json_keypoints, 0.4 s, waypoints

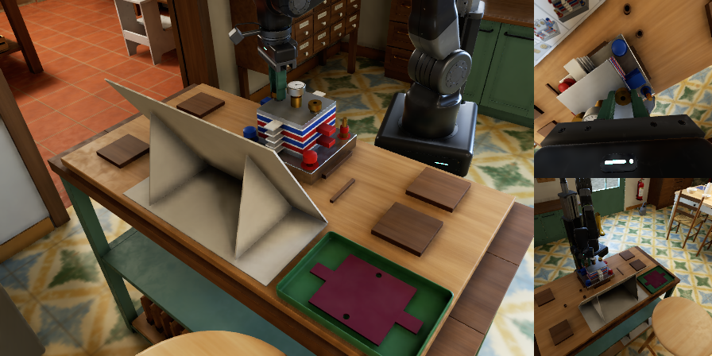R 378 -328 167, 0 0 -100, -71 -70 0, 27. Base. Camera 1228 34 645, -71 -34 -62, -39 92 -6
{"arm": {"points": [378.2, -328.3, 287.4, 395.0, -311.9, 167.4, 361.6, -344.8, 167.4]}, "base": [0.0, 0.0, 0.000]}

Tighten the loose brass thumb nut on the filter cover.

{"arm": {"points": [378.1, -328.4, 288.0, 387.0, -323.6, 168.0, 369.3, -333.1, 168.0]}, "base": [-0.1, -0.1, 0.000]}
